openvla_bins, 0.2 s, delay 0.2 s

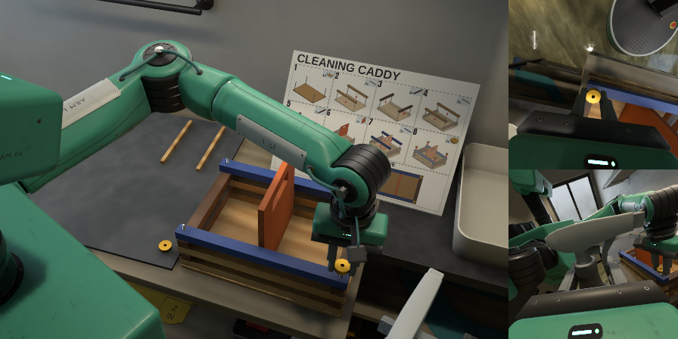R 141 197 531, -83 -36 43, 55 -43 71, 51. L 151 164 814, 1 75 66, -96 -18 21, 25. Base. Camera 818, -2 -74 -67

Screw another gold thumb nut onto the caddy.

128 128 128 128 128 128 107 129 128 130 128 128 128 0 128 128 128
